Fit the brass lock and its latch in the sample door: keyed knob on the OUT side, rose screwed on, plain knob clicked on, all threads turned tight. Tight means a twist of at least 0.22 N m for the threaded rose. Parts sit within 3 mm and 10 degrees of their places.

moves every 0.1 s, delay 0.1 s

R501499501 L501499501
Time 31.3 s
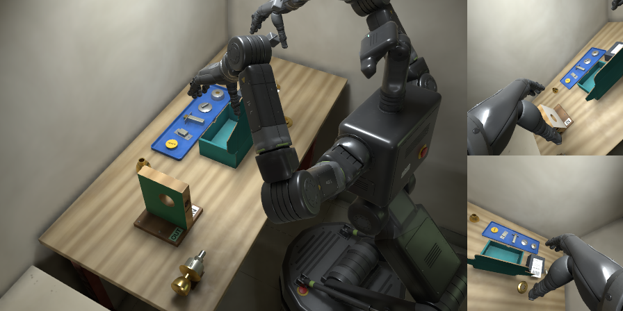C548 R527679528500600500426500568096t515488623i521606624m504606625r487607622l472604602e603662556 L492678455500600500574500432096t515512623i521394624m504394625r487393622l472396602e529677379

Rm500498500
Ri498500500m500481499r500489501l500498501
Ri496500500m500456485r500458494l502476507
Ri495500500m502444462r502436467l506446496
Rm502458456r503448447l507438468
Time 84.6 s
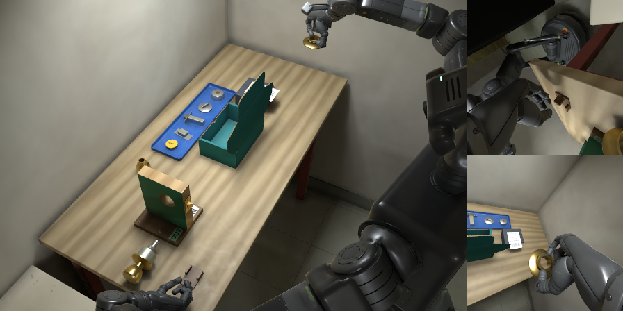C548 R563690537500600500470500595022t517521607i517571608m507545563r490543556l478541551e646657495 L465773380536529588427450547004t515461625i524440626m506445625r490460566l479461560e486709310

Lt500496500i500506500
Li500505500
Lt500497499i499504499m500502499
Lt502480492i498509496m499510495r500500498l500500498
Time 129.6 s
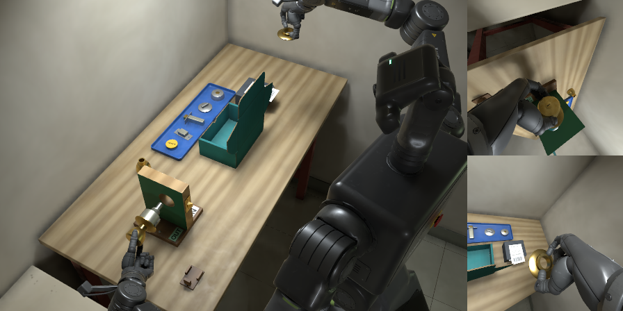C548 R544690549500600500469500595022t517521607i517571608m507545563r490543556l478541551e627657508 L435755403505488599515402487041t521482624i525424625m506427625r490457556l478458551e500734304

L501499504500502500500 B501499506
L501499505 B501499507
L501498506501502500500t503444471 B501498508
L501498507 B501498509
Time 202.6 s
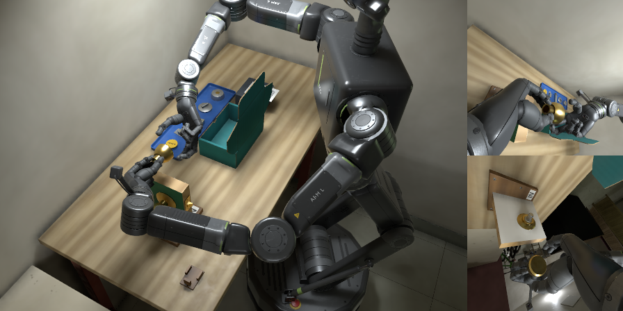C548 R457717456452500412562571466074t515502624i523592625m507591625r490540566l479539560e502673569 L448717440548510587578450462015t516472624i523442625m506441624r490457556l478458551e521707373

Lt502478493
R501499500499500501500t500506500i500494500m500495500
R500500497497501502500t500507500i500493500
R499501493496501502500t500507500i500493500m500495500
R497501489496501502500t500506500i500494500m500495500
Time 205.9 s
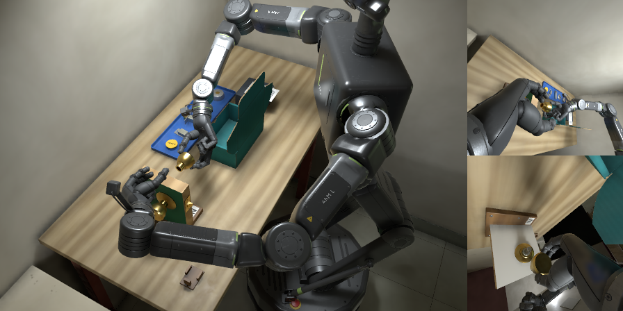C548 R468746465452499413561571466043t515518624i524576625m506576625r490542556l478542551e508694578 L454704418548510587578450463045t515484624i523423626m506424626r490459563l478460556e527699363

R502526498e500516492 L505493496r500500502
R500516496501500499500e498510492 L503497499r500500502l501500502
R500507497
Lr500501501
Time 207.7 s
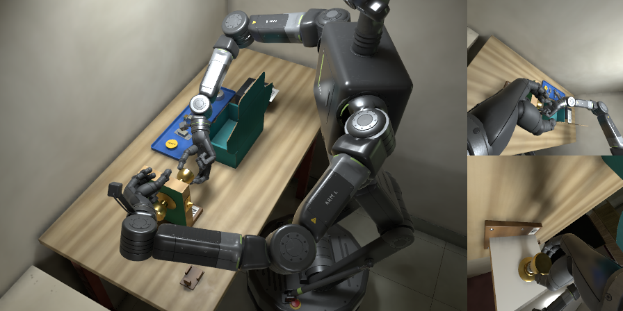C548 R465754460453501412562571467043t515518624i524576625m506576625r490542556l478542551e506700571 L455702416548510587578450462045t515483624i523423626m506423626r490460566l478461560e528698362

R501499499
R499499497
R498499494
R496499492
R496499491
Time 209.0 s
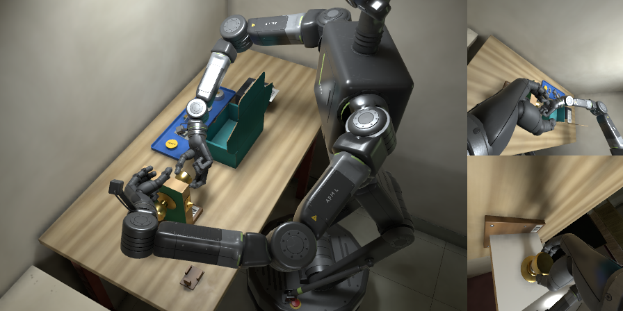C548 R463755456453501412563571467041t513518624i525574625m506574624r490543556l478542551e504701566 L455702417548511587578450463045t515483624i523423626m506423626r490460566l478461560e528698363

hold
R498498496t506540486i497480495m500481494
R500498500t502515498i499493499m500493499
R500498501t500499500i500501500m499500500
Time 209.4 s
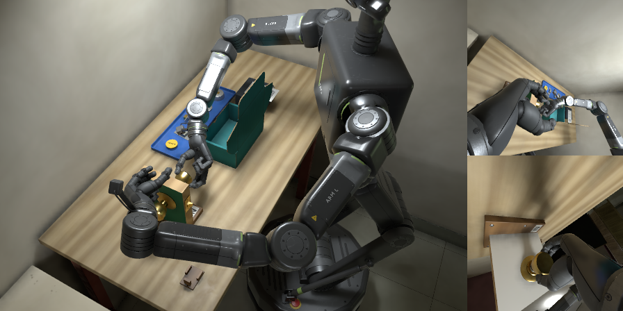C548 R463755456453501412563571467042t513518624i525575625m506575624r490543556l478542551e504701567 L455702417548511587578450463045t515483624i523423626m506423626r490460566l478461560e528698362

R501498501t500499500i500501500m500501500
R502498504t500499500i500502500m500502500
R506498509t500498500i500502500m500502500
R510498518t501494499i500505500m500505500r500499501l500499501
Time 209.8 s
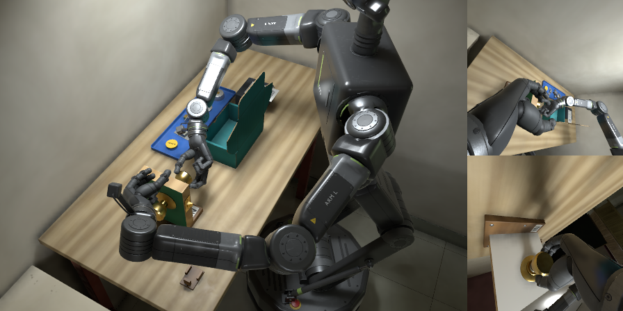C548 R464754457453501412562571467047t512515624i525578625m506577624r490543556l478542551e505700568 L454702416548510587578450463045t515483624i523423626m506423626r490460566l478461560e528698362

R513497524t502490499i499512500m500511500r500499502
R512496523t502493500i499509500m500508500r500498506l501498505
R510496517t501497501i499504501m500504501r500499504l501499504
R506497509t501500501i499498500
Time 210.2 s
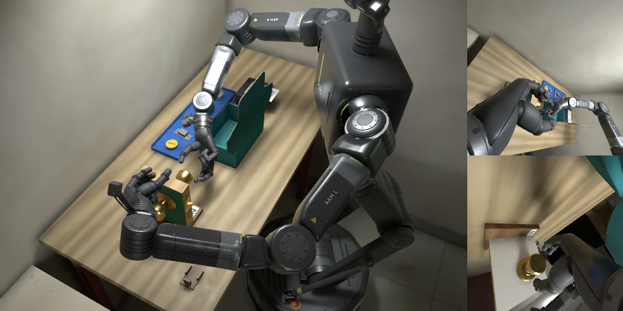C548 R468753465452500412562571467065t514507624i525588625m506586625r490541561l478540555e509699576 L455702417548510587578450463045t515483624i523423626m506423626r490460566l478461560e528698362

Rr500498503l501499503
Rt501501500m500499500r500498503
Rr500499503l501499503 L501499501
R501499501499500500500l500500502
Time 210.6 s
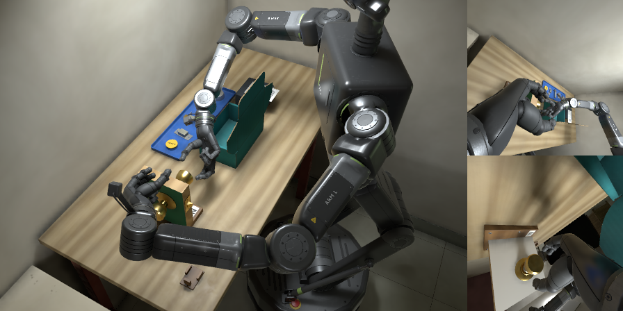C548 R469753466453501412562571467062t515508624i524585625m506585625r490539564l479538558e509699577 L454702416548510587578450463045t515483624i523423626m506423626r490460566l478461560e528698362

Rr500501501
Rr500501501
Rr500501501
hold
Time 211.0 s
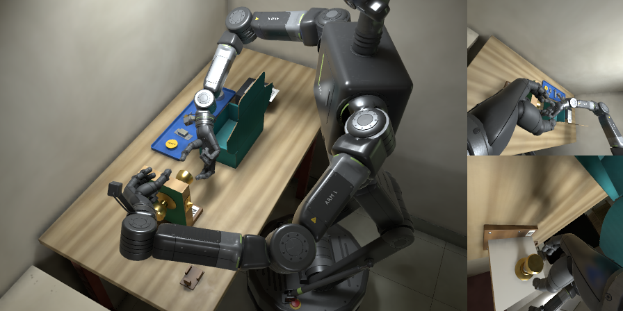C548 R469753466452500412562571466062t515508624i524585625m506585625r490540565l479539559e509699577 L455702416548510587578450463045t515483624i523423626m506423626r490460566l478461560e528698362

Rr500500501
hold
Rt503502501i500503500
Rt526514500i501513499m500509501r500500502l500500501
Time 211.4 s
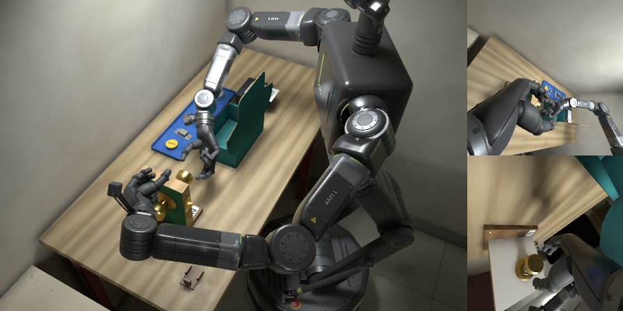C548 R469753466452500412562571466062t516509624i524586625m506585625r490540566l479539559e509699577 L455702416548510587578450463045t515483624i523423626m506423626r490460566l478461560e528698362

Rt549539489i502532492m500531499r499507531l500499511
Rt552562471i502544482m499553488r494546554l493519539
Rt526573456i502541477m498555477r493591537l483558540
Rt492563458i501523484m498532483r494594504l480580515
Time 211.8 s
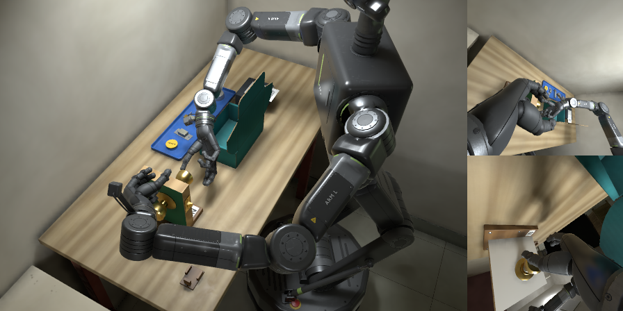C548 R469753466452500412562571466052t576567599i526630610m505637616r487582621l473556598e509699577 L454702416548510587578450463045t515483624i523423626m506423626r490460566l478461560e528698362

Rt481537475i500509492m499513490l484563491
Rt490511494i499502498m500504496r500519487l496527487
Rt497495506i494483514m499484511r500501498l500508493
Rt495480512i491450526m499439519r501461517l502487508
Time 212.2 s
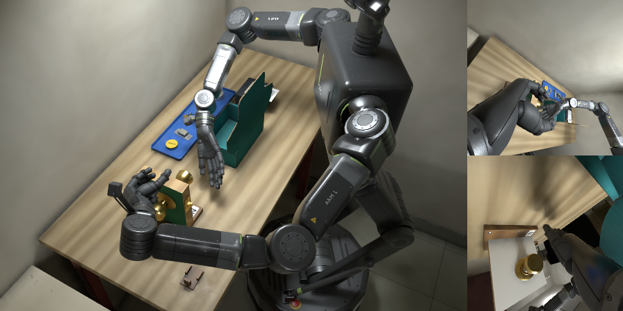C548 R469753466453500412562571466027t560600577i525636605m504647608r483639604l459618590e509699577 L455702416548510587578450463045t515483624i523423626m506423626r490460566l478461560e528698362

Rt483467512i492421522m501403492r505416502l510445510
Rt472457503i497430509m503415458r507410467l517423485
Rt470460496i500458499r505443449l515439461
Rt480476494i500487498m501489472r502482461l511474463
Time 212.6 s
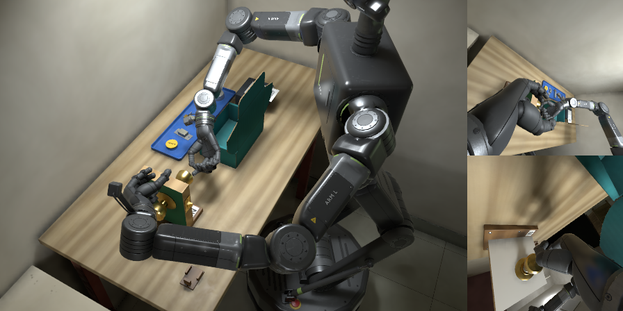C548 R469753466452500412562571466000t534558586i517555627m506545584r489543582l474542580e509699577 L454702416548510587578450463045t515483624i523423626m506423626r490460566l478461560e528698362

Rt489490495i500496499
Rt497497497i500496499m500500496r500499495l501500494
R501499501501499500500t497498498l500501496
R500499501503498499500t498498498
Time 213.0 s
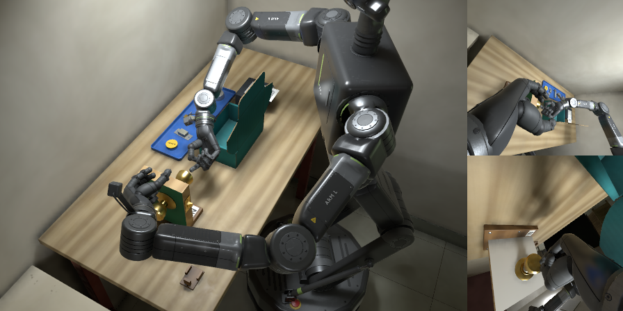C548 R469753466453500412562571467000t523546582i517551625m506544575r490540567l478538561e509699577 L455702416548510587578450463045t515483624i523423626m506423626r490460566l478461560e528698362

R499499500506496497500i500497499
R499498498510494494500t499499499
R498498496513492493500
R497498495514491493500
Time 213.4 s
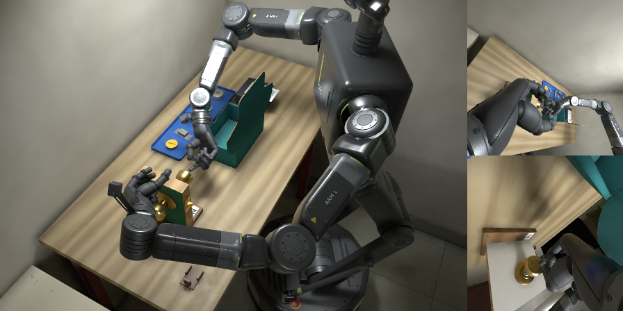C548 R468754465460514409569569480000t521544580i517548625m506544575r490540567l478539560e504690572 L455702416548510587578450463045t515483624i523423626m506423626r490460566l478461560e528698362

R496498494513492493500
R496498493510494495500
R496498492506497497500
R496499491
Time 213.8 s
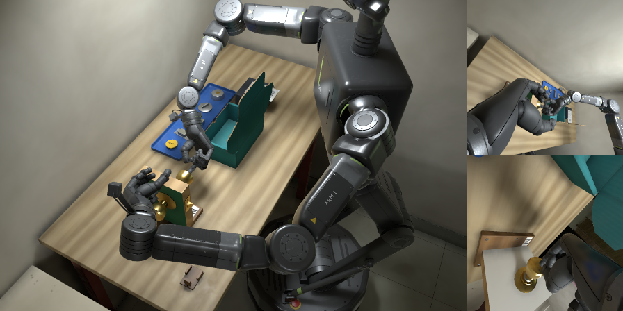C548 R467754462469529409575566496000t521544580i517548625m506544575r490540567l478539560e499682562 L454703416548510587578450462045t515483624i523423626m506423626r490460566l478461560e528698362

R495499491
R495499490500500500500
R495499489
R493498486
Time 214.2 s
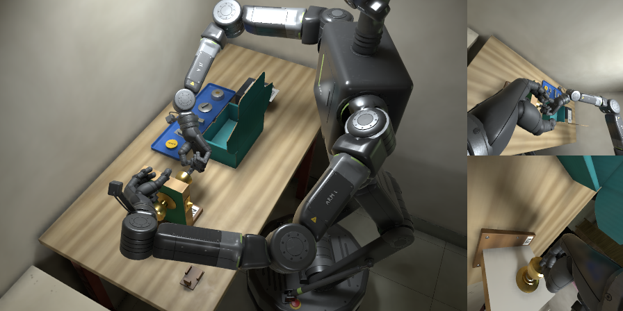C548 R466754460470530409576565497000t521544580i517548625m506544575r490540567l478539560e498682558 L455702417548511587578450463045t515483624i523423626m506423626r490460566l478461560e528698362

R491498484
R490498481
R490499480
R489499479
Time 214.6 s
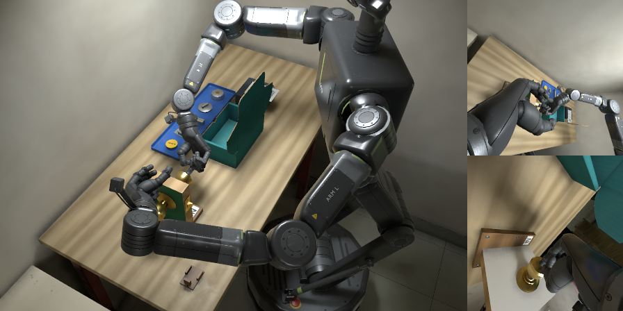C548 R465754460471531409576565498000t521544580i517548625m506544575r490540567l478539560e497683557 L455702418549511587578450463045t515483624i523423626m506423626r490460566l478461560e528698363

R489499478
R498501496500500500500 B500500500
hold
R498502496
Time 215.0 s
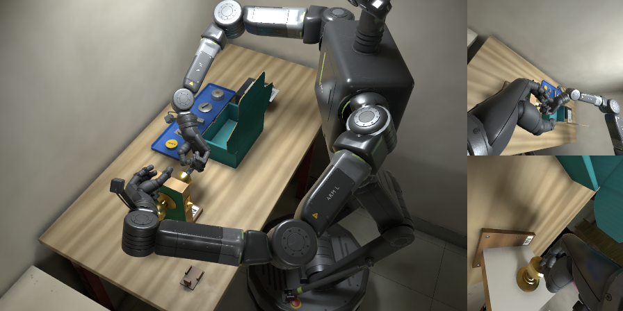C548 R466754460472532409577564499000t521544580i517546624m506544575r490540567l478539560e498682557 L455702417548510587578450463045t515483624i523423626m506423626r490460566l478461560e528698363

Ri500501500
R496500495
R497500495500501500500
R497500496
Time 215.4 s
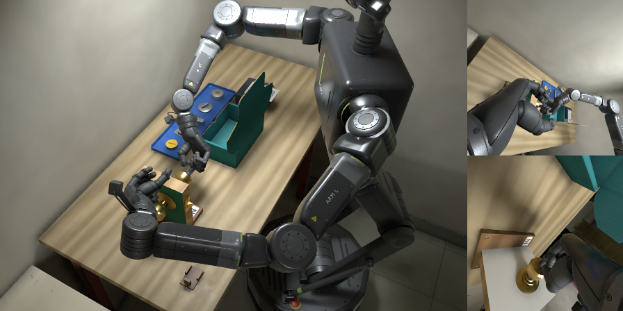C548 R466754460472532409577564498000t521544580i517547624m506544575r490540567l478539560e498682558 L455702417549511587578450463045t515483624i523423626m506423626r490460566l478461560e528698363

R498499497i500501501
R499499498i500499500
R500499499i500500501
Ri500499500
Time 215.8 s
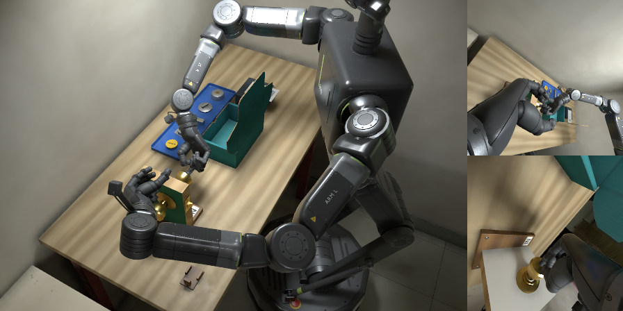C548 R465754460471532410577564498000t521544580i517547624m506544575r490540567l478539560e498682558 L454702417549510587578450462045t515483624i523423626m506423626r490460566l478461560e528698363

R501499501i500501500
R502499502499501501500
R503500504497502502500
R505501506493504504500i500502501
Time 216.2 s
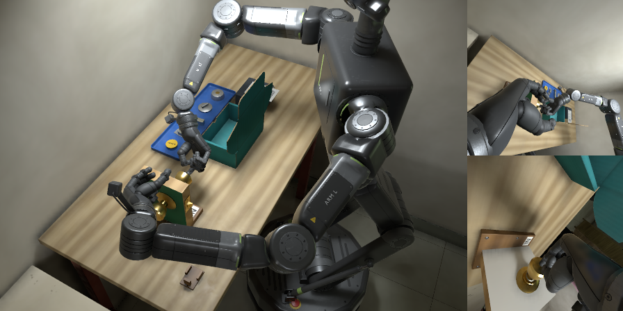C548 R466754460470530410576565497000t521544580i517548624m506544575r490540567l478539560e498682560 L454703417549510587578450462045t515483624i523423626m506423626r490460566l478461560e528698363

R506502509489506506500i500500501
R507502510486508508500i500499500
R506502508485510509500
R505502505486509508500
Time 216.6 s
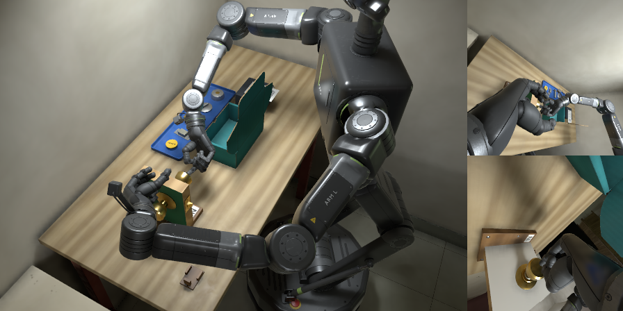C548 R467755463459512410568570478000t521544580i517548625m506544575r490540567l478539560e504692570 L454702417549510587578450462045t515483624i523423626m506423626r490460566l478461560e528698363

R504501503489507506500 L501499501
R502500503493504504500
R501499502497502503500
R501500501499501501500
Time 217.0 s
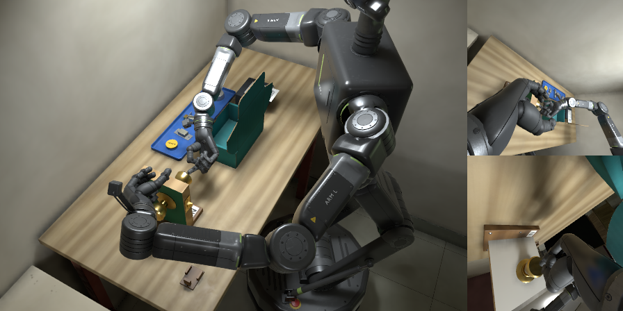C548 R468755464452500412562571466000t521544580i517548625m506544575r490540567l478539560e509701575 L454702417549510587578450462045t515483624i523423626m506423626r490460566l478461560e528698363

R501499501
R501499501
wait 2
Rt500500501i500502501
Rt500499513i499514503m500500507
Rt497486535i500531504m499505526
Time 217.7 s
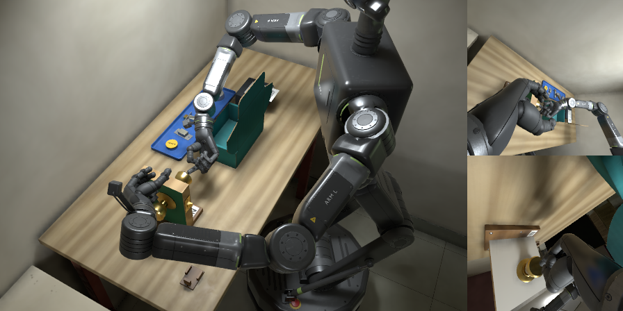C548 R468755464452500412562571466000t521544583i517550625m506543576r490540567l478539560e509701575 L454702417549510587578450462045t515483624i523423626m506423626r490460566l478461560e528698363

Rt495459542i501548501m499538547l501500500
Rt495447529i506545498m501560542
Rt497457509i506531495m502555522
Rt499480499i503513497m500531504
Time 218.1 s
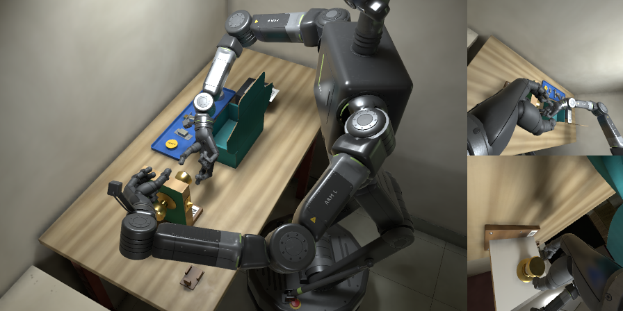C548 R468755464452500412562571466087t515495625i522599626m506596626r490540567l478539560e509701575 L454703417549510587578450462045t515483624i523423626m506423626r490460566l478461560e528698363

Rt500493498i502507498m500511499
hold
Rt500506501i501497500m500496500
R500499500t500508501
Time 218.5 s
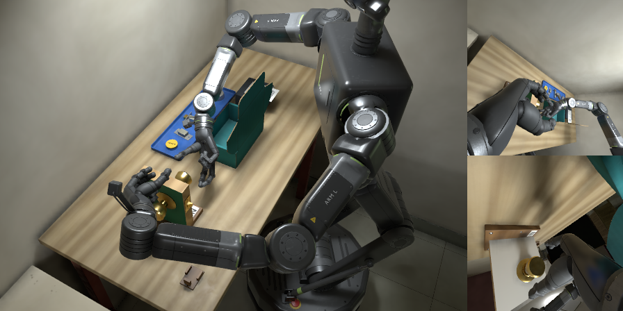C548 R468755464452500412562571466096t515490624i523604625m506605625r490540567l478539560e509701575 L454703417549510587578450462045t515483624i523423626m506423626r490460566l478461560e528698363

R500499498t500508501
R499499496t500505500i500495500m500496500
R498499495t499504500i500495500m500496500
R497499495t499504500i500495500m500496500
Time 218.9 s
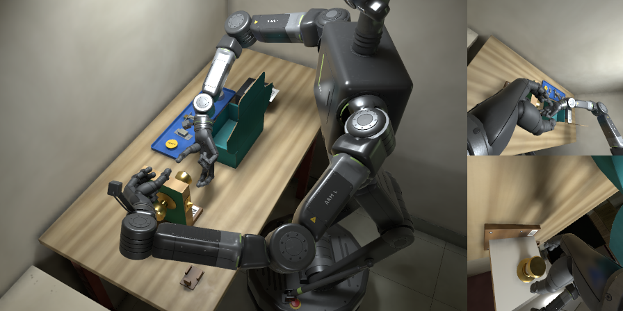C548 R467755462452500412562571466083t515499625i523596625m506599626r490540567l478539560e508701574 L454703417549510587578450462045t515483624i523423626m506423626r490460566l478461560e528698363

R497498495t500504500i500495500m500496500
R497498495t500504500i500495500m500496500
R497498494t500504500i500495500m500496500
R498499494t500504500i501495500m500495500
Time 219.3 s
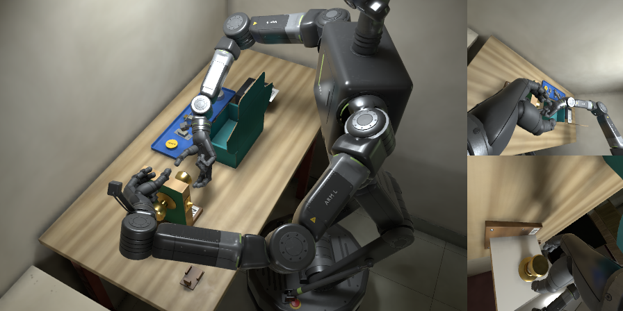C548 R465755460452500412562571466073t515504625i523590625m506594626r490540567l478539560e507702571 L454702417549510587578450462045t515483624i523423626m506423626r490460566l478461560e528698363

R498499494t500504500i501495500m500495500
R498499495t500504500i500495500m500495500
R498499496t500504500i500495500m500495500
R498499497t500504500i500495500m500495500
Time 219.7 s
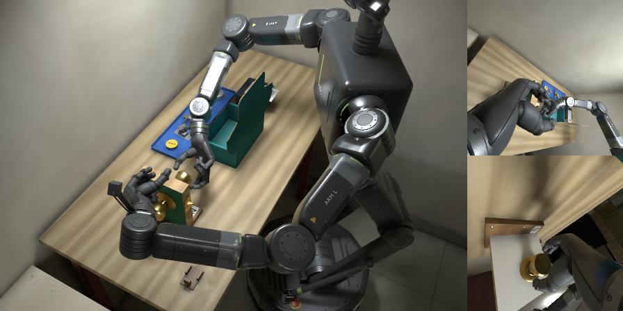C548 R464755458452500412562571466063t515508625i524584625m506588626r490540567l478539560e506702569 L454703417549510587578450462045t515483624i523423626m506423626r490460566l478461560e528698363

Rt500504500i500495500m500495500
Rt500504500i500495500m500495500
R501499501t500504500i500495500m500495500
Rt500504500i500495500m500495500
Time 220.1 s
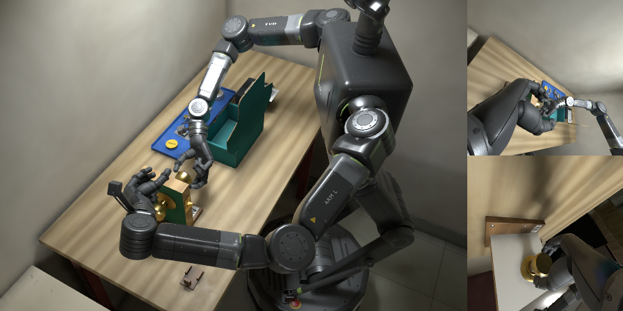C548 R464755457452500412562571466052t515513625i524578625m506582626r490540567l478539560e506702568 L454703417549510587578450462045t515483624i523423626m506423626r490460566l478461560e528698363

Rt500504500i500498500m500495500
Rt500504500i500501500m500494500
Rt500499500i500501500m500494500
Rt500502500i500498500m500498500
Rt501512498i499493499m500494498r500500498l501501498
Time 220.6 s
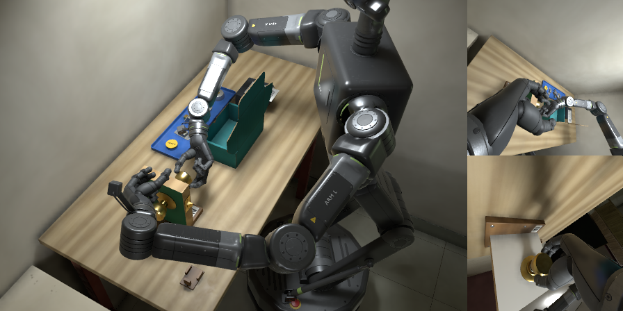C548 R464755457452500412562571466045t515516624i524576625m506576626r490540566l479539559e506702568 L454703417549510587578450462045t515483624i523423626m506423626r490460566l478461560e528698363

Rt502522495i499488498m500490496r500500497
Rt502526494i499487498m500487496l501500497
Rr500500497l501500497
Rt502525494i498485497m500486496r500500497
Rr500500497l501500498
Rr500500497l500500498
